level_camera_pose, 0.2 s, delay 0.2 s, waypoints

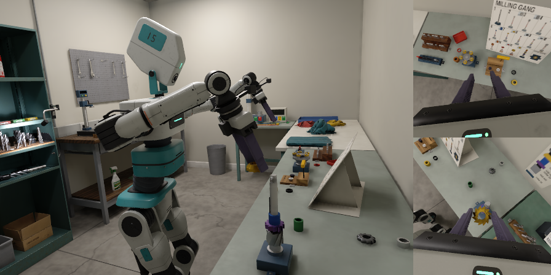R 128 228 749, 39 91 14, 33 1 -94, 57. L 358 204 1501, 47 88 -4, -9 0 -100, 48. Base. Camera 1325, -1 19 98, 100 7 0
R532557437539591514533501406057 L589551625547588496491500400048 B500500500

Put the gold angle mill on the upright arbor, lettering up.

R530557432538591515536500407047
